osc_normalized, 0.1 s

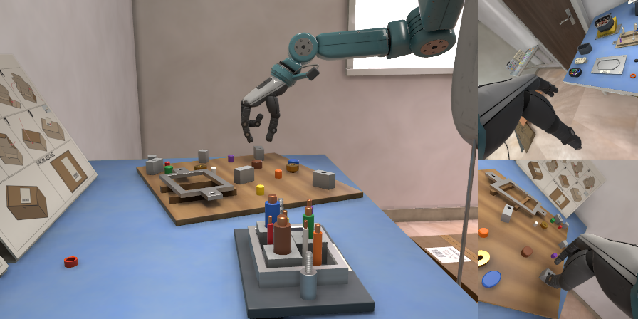R 178 -619 69, 0 0 -100, 92 -38 0, 16, tips 15 25 125, 15 69 126, 6 44 74. L 373 499 248, 0 0 -100, -86 -50 0, 96, tips 15 12 123, 21 -106 124, 4 -106 125. Base. Camera 756 279 267, -49 -84 -23, -86 51 -2

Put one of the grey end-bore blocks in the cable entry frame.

[-0.003, 0.002, -0.046, 0.000, 0.000, 0.000, 0.66, 0.000, 0.000, 0.000, 0.000, 0.000, 0.000, 0.000, 0.000, 0.000, 0.000, 0.000, 0.000, 0.000, 0.000, 0.000, -1.00, 0.000, 0.000, 0.000, 0.000, 0.000, 0.000, 0.000, 0.000, 0.000, 0.000, 0.000, 0.000]
